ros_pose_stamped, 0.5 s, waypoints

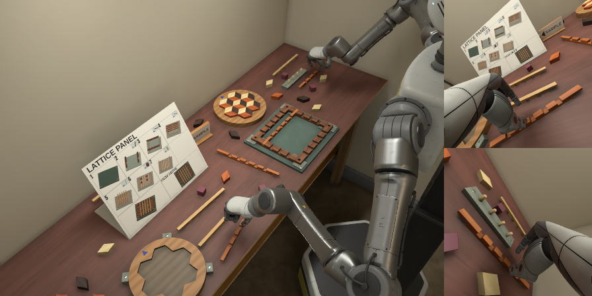R 637 -491 856, 5 -40 -91, 100 3 5, 15, tips 15 29 134, 16 73 135, 7 47 80, -11 43 72. L 393 481 866, 6 1 -100, -98 -20 -6, 15, tips 15 -28 134, 16 -72 136, 7 -47 80, -11 -44 71. Base. Camera -44 1077 1966, 45 -54 -71, -78 -62 -2
right_pose: {position: {x: 0.6369, y: -0.4909, z: 0.8561}, orientation: {x: 0.685, y: 0.698, z: -0.127, w: 0.164}}
right_gripper: {position: 0.0149}
right_thumb: {thumb_x: 0.0149, thumb_y: 0.0286, thumb_z: 0.1344}
right_index: {index_x: 0.0162, index_y: 0.0725, index_z: 0.1354}
right_middle: {middle_x: 0.0068, middle_y: 0.0468, middle_z: 0.0803}
right_ring: {ring_x: -0.0109, ring_y: 0.0435, ring_z: 0.0717}
left_pose: {position: {x: 0.3928, y: 0.4811, z: 0.8658}, orientation: {x: -0.774, y: 0.633, z: -0.020, w: 0.022}}
left_gripper: {position: 0.0152}
left_thumb: {thumb_x: 0.0149, thumb_y: -0.0282, thumb_z: 0.1345}
left_index: {index_x: 0.0164, index_y: -0.0722, index_z: 0.1356}
left_middle: {middle_x: 0.0071, middle_y: -0.0471, middle_z: 0.0799}
left_ring: {ring_x: -0.0107, ring_y: -0.0439, ring_z: 0.0707}
base: {forward: 0.0000, left: 0.0000, turn_left: 0.000}

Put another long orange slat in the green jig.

right_pose: {position: {x: 0.6380, y: -0.4917, z: 0.8557}, orientation: {x: 0.685, y: 0.698, z: -0.128, w: 0.163}}
right_thumb: {thumb_x: 0.0148, thumb_y: 0.0285, thumb_z: 0.1344}
right_index: {index_x: 0.0159, index_y: 0.0725, index_z: 0.1354}
right_middle: {middle_x: 0.0059, middle_y: 0.0470, middle_z: 0.0801}
right_ring: {ring_x: -0.0101, ring_y: 0.0435, ring_z: 0.0712}
left_pose: {position: {x: 0.3854, y: 0.4854, z: 0.8575}, orientation: {x: -0.775, y: 0.632, z: -0.018, w: 0.022}}
left_gripper: {position: 0.0151}
left_thumb: {thumb_x: 0.0153, thumb_y: -0.0281, thumb_z: 0.1345}
left_index: {index_x: 0.0162, index_y: -0.0721, index_z: 0.1356}
left_middle: {middle_x: 0.0063, middle_y: -0.0466, middle_z: 0.0792}
left_ring: {ring_x: -0.0107, ring_y: -0.0439, ring_z: 0.0708}
